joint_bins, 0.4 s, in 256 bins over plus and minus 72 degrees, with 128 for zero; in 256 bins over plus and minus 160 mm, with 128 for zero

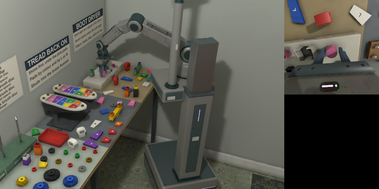R joints -70 59 -22 79 26 47 168, 392 514 85, 0 0 -100, -79 61 0, 47. Torso joints 586. Base. Camera -1683 783 1174, 82 -23 -52, -25 -97 3

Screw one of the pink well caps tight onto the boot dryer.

128 128 129 128 127 128 126 109 128 128 128 128
